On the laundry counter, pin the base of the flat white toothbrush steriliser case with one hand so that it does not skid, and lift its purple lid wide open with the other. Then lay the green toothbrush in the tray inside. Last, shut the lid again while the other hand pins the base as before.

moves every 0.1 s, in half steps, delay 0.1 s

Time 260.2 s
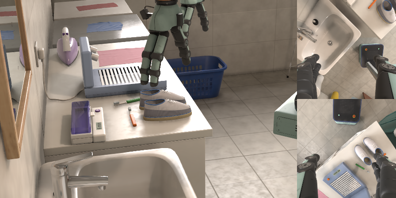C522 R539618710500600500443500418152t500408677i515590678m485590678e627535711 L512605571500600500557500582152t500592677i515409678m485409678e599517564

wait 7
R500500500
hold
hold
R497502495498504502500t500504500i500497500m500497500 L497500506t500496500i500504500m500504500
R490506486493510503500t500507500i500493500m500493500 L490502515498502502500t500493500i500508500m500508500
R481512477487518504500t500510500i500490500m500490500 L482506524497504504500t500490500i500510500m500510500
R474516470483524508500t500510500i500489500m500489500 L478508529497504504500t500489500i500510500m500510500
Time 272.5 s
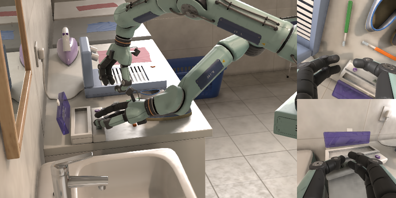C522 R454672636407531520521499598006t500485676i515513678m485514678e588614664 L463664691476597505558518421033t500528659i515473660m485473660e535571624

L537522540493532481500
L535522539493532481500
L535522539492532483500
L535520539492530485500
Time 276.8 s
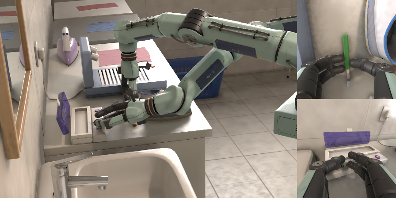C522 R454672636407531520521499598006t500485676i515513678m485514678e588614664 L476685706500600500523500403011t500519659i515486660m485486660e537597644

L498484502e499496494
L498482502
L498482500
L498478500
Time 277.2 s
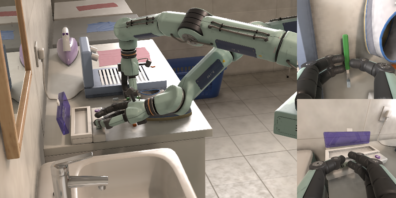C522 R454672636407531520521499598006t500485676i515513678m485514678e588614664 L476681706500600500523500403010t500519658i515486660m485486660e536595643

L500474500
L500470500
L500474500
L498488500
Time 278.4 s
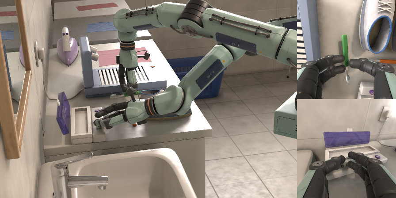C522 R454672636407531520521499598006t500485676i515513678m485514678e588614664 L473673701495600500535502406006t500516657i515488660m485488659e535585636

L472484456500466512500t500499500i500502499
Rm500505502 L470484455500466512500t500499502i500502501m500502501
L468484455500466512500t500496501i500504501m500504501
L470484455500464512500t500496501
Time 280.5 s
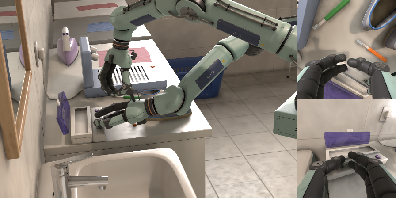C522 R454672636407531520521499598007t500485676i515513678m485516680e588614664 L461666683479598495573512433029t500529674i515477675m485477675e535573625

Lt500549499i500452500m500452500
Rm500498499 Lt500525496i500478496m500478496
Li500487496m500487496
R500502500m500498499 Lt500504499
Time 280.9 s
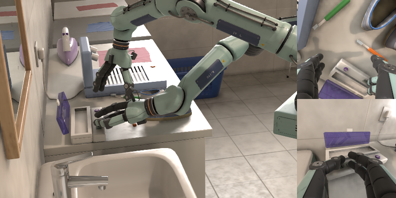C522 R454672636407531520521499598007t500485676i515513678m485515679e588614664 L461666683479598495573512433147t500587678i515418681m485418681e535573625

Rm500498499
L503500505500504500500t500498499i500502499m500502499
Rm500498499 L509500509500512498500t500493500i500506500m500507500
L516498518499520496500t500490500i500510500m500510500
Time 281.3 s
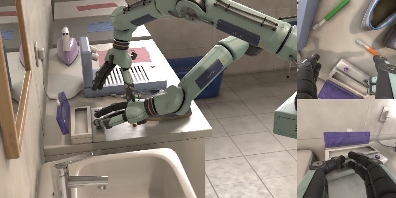C522 R454672636407531520521499598006t500485676i515513678m485514679e588614664 L462666684479598495572512432152t500589677i515412679m485412679e535572625

Rm500498499 L519496525497528493500t500490500i500510500m500510500
L524498530497534493500t500491499i500510499m500510499
L526498532497536492500t500493499i500510499m500510499
L525496534499538492500t500494499i500510499m500510499
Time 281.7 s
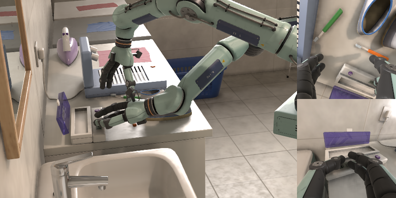C522 R454672636407531520521499598006t500485676i515513678m485514678e588614664 L466666689483598498556508417129t500577677i515425678m485426678e536573628

L525496534499538492500t500494500i500510500m500510500
L528498532497538492500t500493500i500511500m500511500
L527498534497538493500t500492500i500511500m500512500
L525496534497536493500t500492500i500512500m500512500
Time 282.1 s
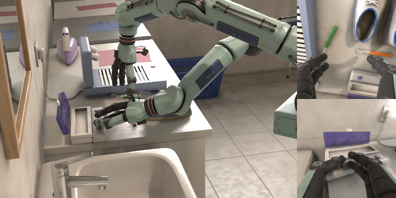C522 R454672636407531520521499598005t500485676i515513678m485513678e588614664 L472665696489599500531504405109t500569676i515438678m485438678e536575631

L526496532497536492500t500492500i500512500m500512500
L526498532497538492500t500492500i500512500m500512500
L525498534499538492500t500491500i500512500m500512500
L525498534499536492500t500491500i500512500m500512500
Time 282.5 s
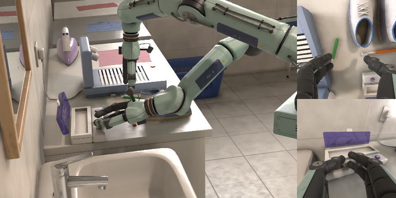C522 R454672636407531520521499598005t500485676i515513678m485513678e588614664 L478664703494600501503501400085t500560676i515452678m485452678e538579636

L524498530497534493500t500491500i500512500m500512500
L519498525497528495500t500490500i500512500m500511500
Rm500500501 L516498518499520496500t500489500i500505500m500505500
L508498511501512496500t500489500i500505500m500504500
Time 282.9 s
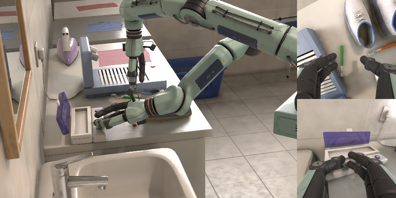C522 R454672636407531520521499598005t500485676i515513678m485513677e588614664 L482664709499600500482500402064t500550676i515464678m485464678e539582641

Rm500501501 L503500505500506498500t500489500
Lt500497500i500501500m500501500
Lt500494499i500507499m500507499
Lt500499500i500501500m500501500
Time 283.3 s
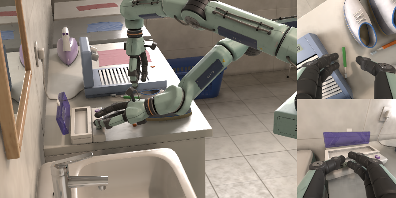C522 R454672636407531520521499598005t500485676i515513678m485512678e588614664 L483664711500600500476500403048t500539676i515468678m485468678e540583643

Rm500502500 Lt500495500
Lt500497500i500501500m500501500
L500498500t500489497i500507498m500508498
Lt500499500i500498500m500499500
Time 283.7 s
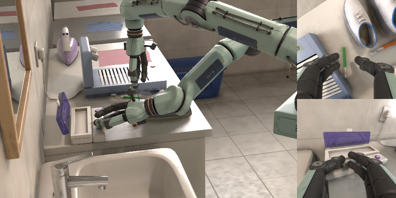C522 R454672636407531520521499598005t500485676i515513678m485513678e588614664 L483664711500600500476500403041t500534676i515471678m485470678e540583643

Rm500502501
Lt500504502
Lm500497501
L502504500
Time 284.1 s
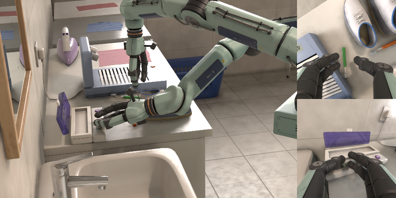C522 R454672636407531520521499598006t500485676i515513678m485513678e588614664 L483664711500600500476500403041t500533676i515469678m485470678e540583643

L502520500
L502536502
L502548502
L502550502
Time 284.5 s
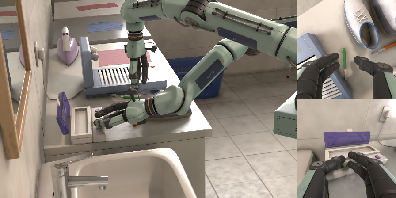C522 R454672636407531520521499598006t500485676i515513678m485514678e588614664 L484667711500600500476500403042t500533677i515468678m485468678e539584643

L502546500
L500538500
L500530500e493518495
L500524500
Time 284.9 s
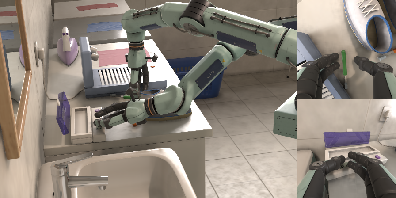C522 R454672636407531520521499598006t500485676i515513678m485514678e588614664 L484678711500600500476500403042t500533677i515468678m485468678e538590643

L500518500
L500514500
hold
Rm500500501 Lt500499500
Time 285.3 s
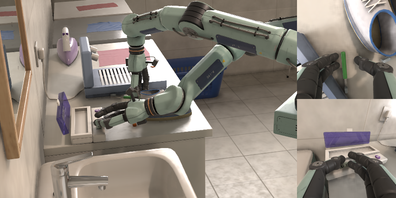C522 R454672636407531520521499598006t500485676i515513678m485514678e588614664 L484680711500600500476500403043t500534677i515468678m485469678e537591643

Rm500500501
Rm500499500
Rm500500499 Lt500498500i500501500m500501500
L500508500t500495500i500504500m500504500
L500504500t500497500i500502500m500502500
Lt500495499i500503500m500504500
Lt500495498i500503499m500504499
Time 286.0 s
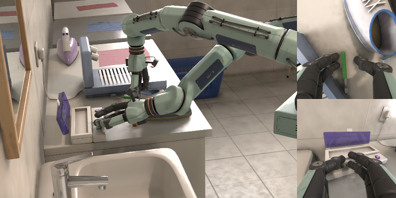C522 R454672636407531520521499598006t500485676i515513678m485514678e588614664 L484680711500600500476500403038t500532677i515471678m485471678e537591643

Lt500495499
L500502498t500496499m500504499
Lt500498500i500502500
Lt500498500m500502500
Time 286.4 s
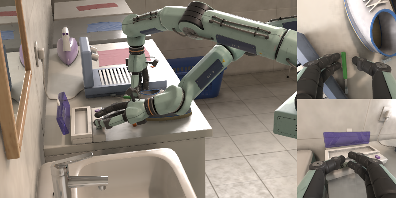C522 R454672636407531520521499598006t500485676i515513678m485514678e588614664 L484680711500600500476500403031t500527675i515473677m485474677e537591643

Li500502500m500502500
L500494502
L500486500t500498500i500502500m500502500
L500480500
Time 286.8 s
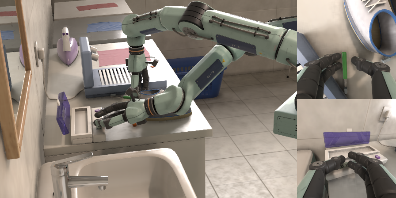C522 R454672636407531520521499598006t500485676i515513678m485514678e588614664 L484680711500600500476500403027t500525675i515475677m485476677e537591643

Rm500500501 L500480500i500502500
L500478500t500501501i500500501m500500501
L500474500t500498501i500502501m500502501
L500470500t500498501i500503501m500503501
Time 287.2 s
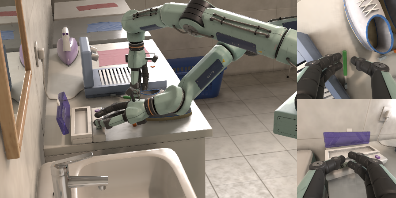C522 R454672636407531520521499598006t500485676i515513678m485513678e588614664 L484676711500600500476500403024t500524675i515477677m485477677e538588642

L500474500t500497501i500504501m500504501
L500486500t500496500i500504500m500504500
Lt500496500i500505500m500505500
Lt500495500i500506500m500506500
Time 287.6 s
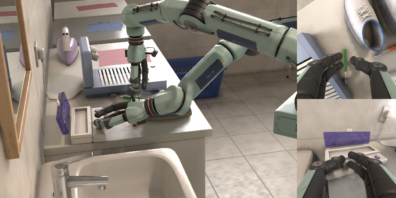C522 R454672636407531520521499598005t500485676i515513678m485513678e588614664 L484671711500600500476500403018t500521677i515480678m485480678e538586642

R500500500 L500500500t500496500i500505500m500505500
Lt500496500i500505500m500505500
Lt500495500i500505500m500506500
Li500505500m500505500
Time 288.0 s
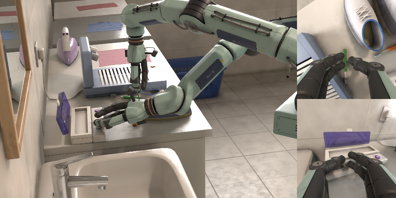C522 R454672636407531520521499598006t500485676i515513678m485513678e588614664 L484671711500600500476500403006t500515676i515486678m485487678e538586642

Lt500495500i500505500m500506500
L500502502t500503500i500497500m500496500
Rm500500499 L499510506500502500500t500508500i500492500m500491500
L499518508500504500500t500511500i500489500m500488500
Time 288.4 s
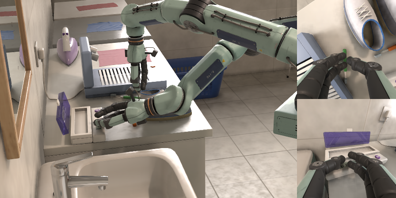C522 R454672636407531520521499598006t500485676i515513678m485513678e588614664 L484671711500600500476500403000t500511676i515490678m485491678e538586643

L499520508500506500500
L501520508
L501518506t500501500
L500518502
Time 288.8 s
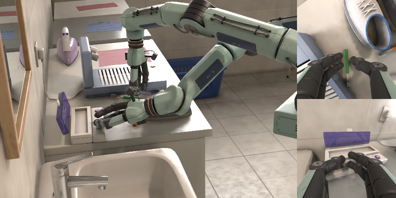C522 R454672636407531520521499598006t500485676i515513678m485513678e588614664 L484675713500600500473500404020t500522676i515480678m485480678e539590645

L498520500
L500520500
Rm500501501 L500516500
L500510500
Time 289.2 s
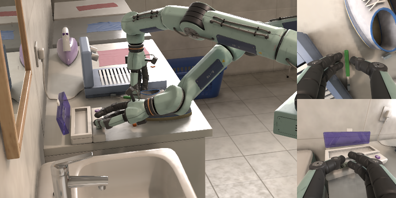C522 R454672636407531520521499598006t500485676i515513678m485513678e588614664 L484679713500600500473500404020t500522677i515479678m485480678e539592645

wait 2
Lt500498500i500503500m500503500
Lt500495500i500505500m500505500
Li500505500
Lt500495500i500506500m500506500
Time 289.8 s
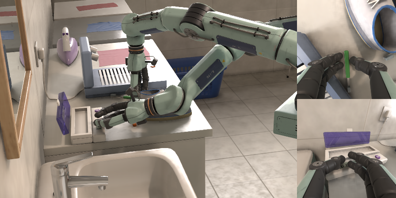C522 R454672636407531520521499598006t500485676i515513678m485514678e588614664 L484680713500600500473500404016t500520677i515481678m485482678e539593645

Rm500499500 Lt500495500i500506500m500506500
Lt500499500i500501500m500501500
Lt500496498i500502498m500502498
Lt500495497i500503498m500503498
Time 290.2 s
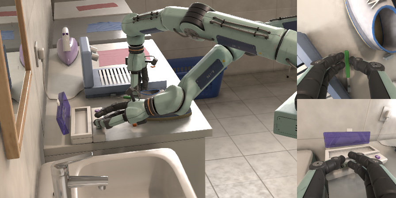C522 R454672636407531520521499598006t500485676i515513678m485513678e588614664 L484680713500600500473500404011t500518677i515485679m485485679e539593645

L500502498
L499500496t500494498i500505499m500505499
L497498490
L490498482
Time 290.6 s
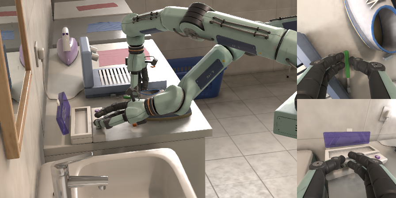C522 R454672636407531520521499598005t500485676i515513678m485513678e588614664 L483680712500600500473500404010t500517676i515485678m485485678e538592644

Rm500501500 L485496476
L478496471
L472492468
L468486469
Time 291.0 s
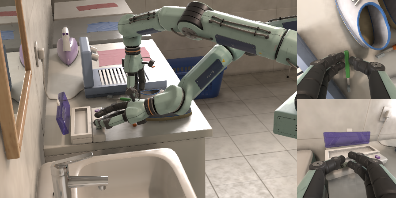C522 R454672636407531520521499598006t500485676i515513678m485513678e588614664 L480679707500600500473500404010t500517677i515485678m485485678e537591641

L470482471
L477482478
L484484488
L493492495
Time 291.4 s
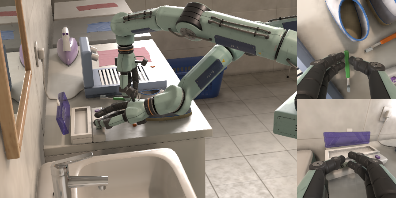C522 R454672636407531520521499598006t500485676i515513678m485514678e588614664 L474675701500600500473500404010t500517677i515485678m485485678e535591639

L498498500
hold
hold
L497492495500494500500
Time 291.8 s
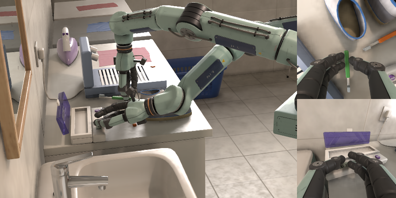C522 R454672636407531520521499598006t500485676i515513678m485514678e588614664 L473675701500600500473500404010t500517677i515485678m485485678e535591639

L489482490502484500500
L482472485504476503500
L481468481506470503500
L479466479506466501500
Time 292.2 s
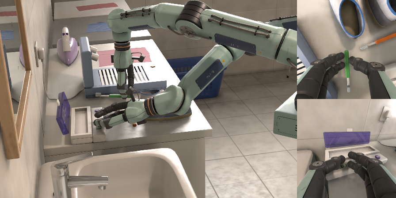C522 R454672636407531520521499598006t500485676i515513678m485514678e588614664 L470670698499600502489502401010t500517677i515485678m485485678e534587636

L477470476506464501500
L477476476506464501500
L479482475506464501500
L479486475506462501500
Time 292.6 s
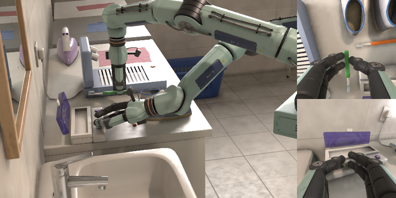C522 R454672636407531520521499598006t500485676i515513678m485514678e588614664 L465665693497600506516507401010t500517677i515485678m485485678e533583630

L480490473506462503500e489484466
L479490475506464503500
L479492475506464501500
L481492475506464501500
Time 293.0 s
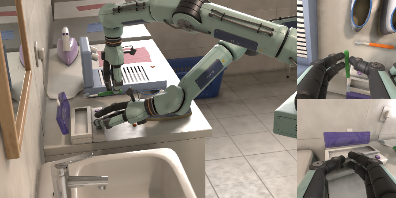C522 R454672636407531520521499598006t500485676i515513678m485514678e588613664 L461663688494599509539511409010t500517677i515485678m485485678e532580625

L482492473506464503500
L480492473506464503500
L479492475506464501500
Rm500499500 L481494475506464501500
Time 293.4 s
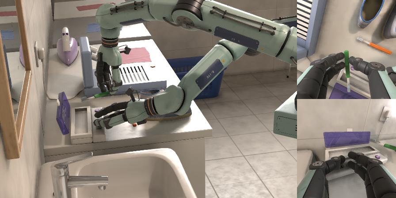C522 R454672636407531520521499598006t500485676i515513678m485514678e588614664 L457661683490599511562515423010t500517677i515485678m485485678e531577620

L481492475506464503500
L481490475506464503500
L481492475506464501500
L479492475506464501500
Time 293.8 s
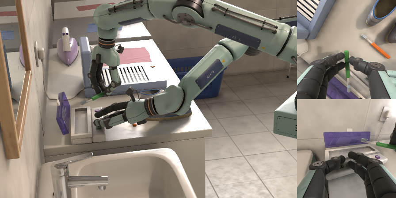C522 R454672636407531520521499598005t500485676i515513678m485513678e588614664 L452660677485598512582519446010t500517677i515485678m485485678e531573615

L479492475506464501500
L481492475506464503500
L482492473504462503500
L479492475506462501500
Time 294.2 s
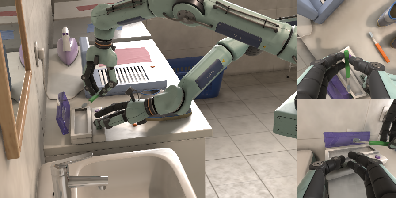C522 R454672636407531520521499598005t500485676i515513678m485513678e588614664 L448658672481598512592522468010t500517677i515485678m485485678e531572613

L479492477506464501500
Rm500501500 L480492473506464503500
L481492475506464503500e500496488
L481496475504464503500
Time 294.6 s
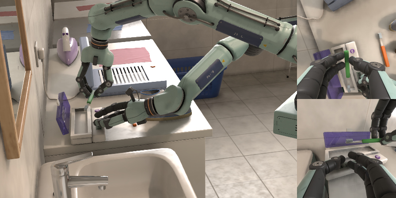C522 R454672636407531520521499598006t500485676i515513678m485513678e588614664 L443656666477597510597524499010t500517677i515485678m485485678e532570610

L479504477504468501500
L480522485504478501500
L481542491502488500500
L482548495
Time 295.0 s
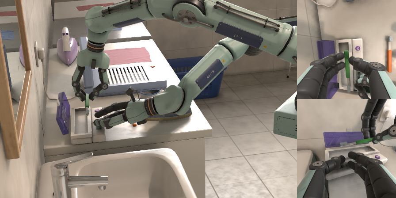C522 R454672636407531520521499598006t500485676i515513678m485514678e588614664 L440659662475596508596524515010t500517677i515485678m485485678e531572610

L482540497500498502500
L486532498
L488526498
L492520499
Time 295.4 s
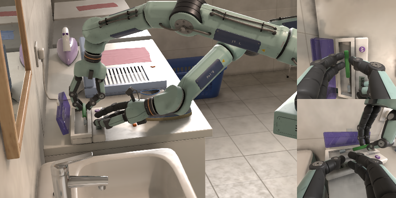C522 R454672636407531520521499598006t500485676i515513678m485514678e588614664 L436668662474596508596524517010t500517677i515485678m485485678e528580613

L494514499t500496499i500503499m500504499
Lt500499500i500501500m500501500
Lt500501500i500499500m500499500
L500500500
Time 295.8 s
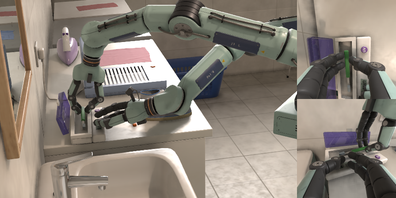C522 R454672636407531520521499598006t500485676i515513678m485514678e588614664 L435670661474596508596524517010t500518677i515485679m485485679e528582613

Lt500501500i500499500m500499500
Lt500502500i500499500m500499500
Lt500504500i500497500m500497500
Lt500507500i500494500m500494500
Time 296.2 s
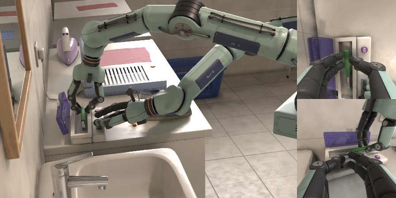C522 R454672636407531520521499598006t500485676i515513678m485514678e588614664 L435670661474596508596524517013t500519677i515483679m485484679e528582613

Lt500508500i500495499m500494499
Lt500507500m500496499
Lt500506500
Lt500505501
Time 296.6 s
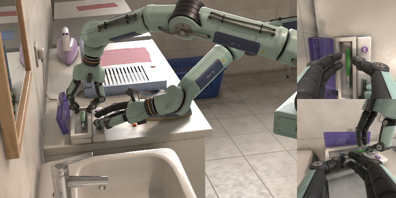C522 R454672636407531520521499598006t500485676i515513678m485514678e588614664 L435670661474596508596524517024t500525676i515478678m485478678e528582613

hold
hold
L506488501t500502501
Rm500500501 L514470502t500506501i500496500m500496500
L522444503t500507500i500492500m500492500
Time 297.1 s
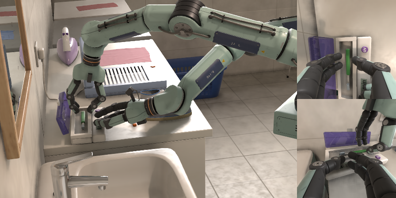C522 R454672636407531520521499598006t500485676i515513678m485514678e588614664 L436669661474596508596524517027t500528676i515478678m485478678e528581613

L524424503t500508500i500489500m500490500
L512408500495500505500t500504500i500492500
L495406495492500513500t500501500
L458434482487498518500t500499500
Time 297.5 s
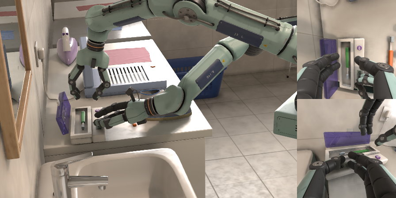C522 R454672636407531520521499598006t500485676i515513678m485513679e588614664 L439654662472596507595526516044t500535677i515469678m485469678e532569611

L424470465487498520500
Rm500500499 L415508461487498520500
L428528467487498518500
L460536484490500515500e487534506
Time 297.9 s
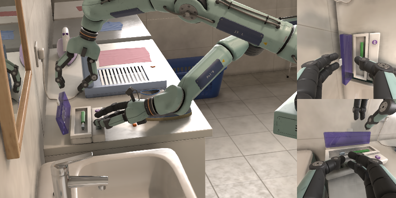C522 R454672636407531520521499598006t500485676i515513678m485513679e588613664 L426646655459591498590541515045t500535677i515467678m485467678e532571615

L486538496494500511500
L498526500497500508500
hold
hold
